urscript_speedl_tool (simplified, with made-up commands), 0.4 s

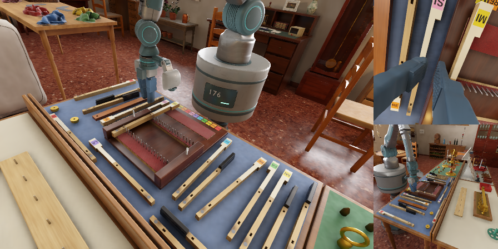R -111 394 672, 2 100 -2, 74 -3 -67, 15. Base. Camera 1196, 6 60 80, 100 -10 0

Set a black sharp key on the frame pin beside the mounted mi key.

speedl(in_tool([0.000, -0.228, 0.004, 0.03, -0.01, 0.06]), a=5)
rq_move(213)
set_base([0.000, 0.000, 0.000])
